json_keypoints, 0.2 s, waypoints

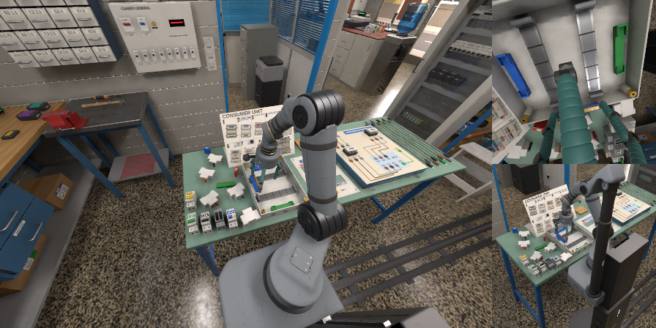R 468 -84 72, 1 5 -100, -89 -46 -3, 117. Base. Camera 15 145 734, 65 -21 -73, -30 -95 0
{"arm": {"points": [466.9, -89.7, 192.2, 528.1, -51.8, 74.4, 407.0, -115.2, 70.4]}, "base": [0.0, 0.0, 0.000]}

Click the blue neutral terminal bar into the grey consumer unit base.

{"arm": {"points": [467.7, -86.5, 182.3, 527.5, -50.5, 63.9, 408.8, -112.7, 60.9]}}
